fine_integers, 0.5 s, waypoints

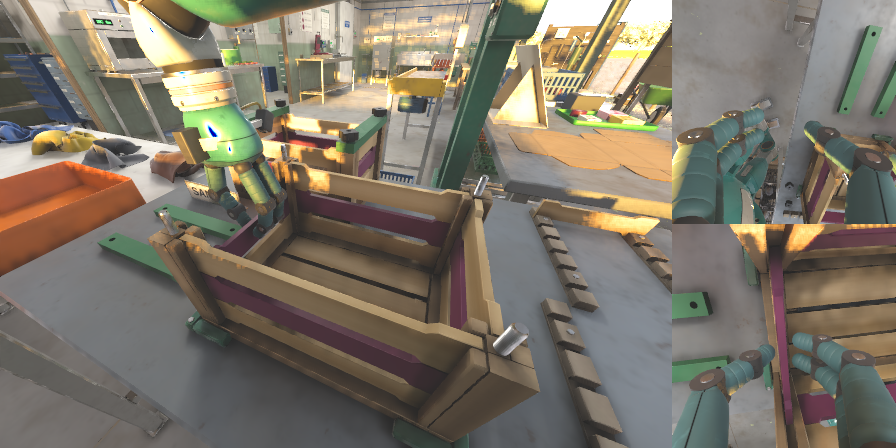R 453 85 102, -5 -10 -99, -48 -87 11, 16, tips 0 -18 145, 12 16 146, -12 15 146. L 299 329 252, 0 0 -100, 93 -36 0, 39, tips 0 29 145, 12 -27 146, -12 -28 147. Base. Head -5 38. Camera 194 -8 293, 78 -7 -62, -9 -100 0
45324,8485,10201,29341,-7620,-342,1627,0,-1755,14490,1152,1629,14632,-1152,1535,14620,29858,32891,25207,25933,17711,64,3942,0,2898,14513,1152,-2750,14623,-1151,-2758,14676,0,0,0,-884,6642

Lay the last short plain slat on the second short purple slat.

45701,5017,17806,29023,-8853,-363,1915,0,-1865,14488,1151,1743,14633,-1151,1768,14620,29861,32896,25202,25934,17710,65,3959,0,2909,14509,1151,-2761,14616,-1152,-2769,14669,-8,-12,0,-870,6640
